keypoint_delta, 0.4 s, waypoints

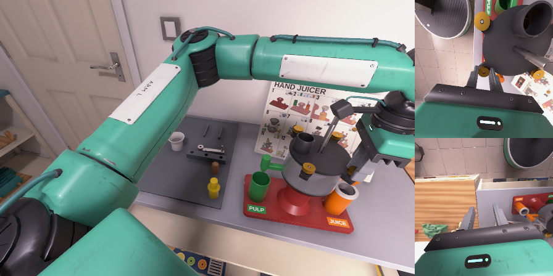R 603 205 82, 0 100 0, -99 0 11, 43. L 317 311 261, 0 100 0, 33 0 95, 25. Base. Head 36 40. Camera 566, 0 64 76, 100 0 0

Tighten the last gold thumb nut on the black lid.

R501500499498501503498499503 L499500500520499469481500534 B500500500 E500500
